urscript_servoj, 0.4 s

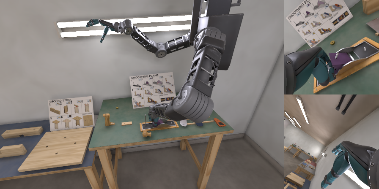R joints 67 -2 -43 78 1 -45 37, 720 127 648, 75 35 -57, 52 24 82, 96, tips 15 -12 123, 21 106 124, 4 106 125, -13 107 122. L joints 18 64 -72 111 47 -23 -12, 306 208 29, 0 4 -100, -45 89 4, 0, tips 18 -35 106, 19 -54 108, 7 -43 68, -10 -41 61. Torso joints 598. Base. Camera 138 926 680, 29 -83 -47, -95 -30 -5
servoj([1.1622, -0.0408, -0.7516, 1.3693, 0.0169, -0.7833, 0.6510]) # right
rq_move(0) # right
set_thumb([0.015, -0.012, 0.123]) # right
set_index([0.021, 0.106, 0.124]) # right
set_middle([0.004, 0.106, 0.125]) # right
set_ring([-0.013, 0.107, 0.122]) # right
servoj([0.3083, 1.1216, -1.2637, 1.9389, 0.8272, -0.4101, -0.2176]) # left
rq_move(255) # left
set_thumb([0.018, -0.035, 0.106]) # left
set_index([0.019, -0.054, 0.108]) # left
set_middle([0.007, -0.043, 0.068]) # left
set_ring([-0.010, -0.041, 0.061]) # left
set_torso([0.598])
set_base([0.000, 0.000, 0.0000])

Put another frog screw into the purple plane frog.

servoj([0.3469, 1.1265, -1.3266, 1.8980, 0.9703, -0.3127, -0.3488]) # left
set_thumb([0.018, -0.036, 0.105]) # left
set_index([0.019, -0.053, 0.107]) # left
set_middle([0.007, -0.043, 0.069]) # left
set_base([0.000, 0.000, 0.0003])
